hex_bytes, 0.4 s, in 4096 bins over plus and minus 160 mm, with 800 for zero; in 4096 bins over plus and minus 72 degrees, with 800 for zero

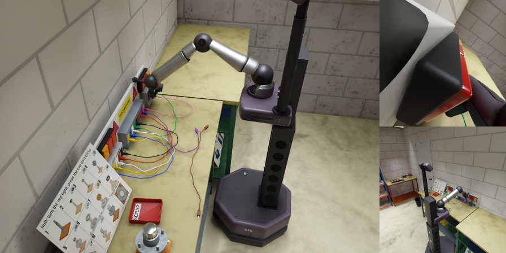R -222 1147 1760, -10 98 16, 21 -14 97, 8, tips 13 35 124, 23 57 126, 5 58 125, -10 43 56, -22 42 51. Base. Camera 2070, 0 62 78, 100 0 0

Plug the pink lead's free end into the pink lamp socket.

7FC7FD800800800800BD780574481E80889E80A7FF8A08128007EF8337FB7ED82E800800800
